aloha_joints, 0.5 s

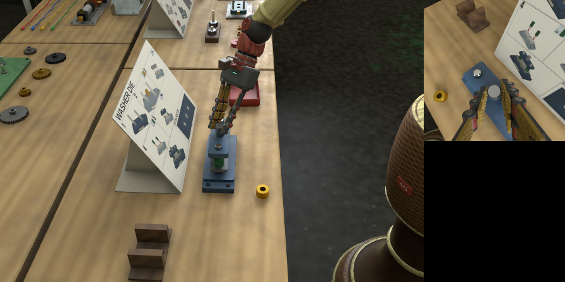R joints 34 30 18 94 56 36 71, 658 -261 148, 48 27 -84, 48 -88 -1, 25. Torso joints 256. Camera 955 633 874, -22 -74 -64, -95 31 -3
[0.597, 0.517, 0.317, 1.636, 0.981, 0.629, 1.239, 0.19, 0.256]

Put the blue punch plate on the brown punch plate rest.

[0.596, 0.482, 0.293, 1.655, 0.936, 0.649, 1.301, 0.11, 0.256]
